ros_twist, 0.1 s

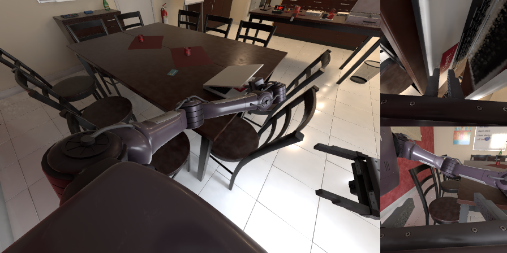R 404 -122 160, -23 97 -7, 97 23 10, 110. L 780 192 50, 59 65 -48, 0 60 80, 14. Camera 114 48 459, 49 41 -77, 64 -77 0

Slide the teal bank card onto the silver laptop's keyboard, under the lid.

right_twist: {linear: {x: 0.000, y: 0.000, z: 0.000}, angular: {x: 0.00, y: 0.00, z: 0.00}}
right_gripper: {position: 0.110}
left_twist: {linear: {x: -0.001, y: -0.084, z: 0.027}, angular: {x: -0.03, y: -0.03, z: 0.00}}
left_gripper: {position: 0.026}
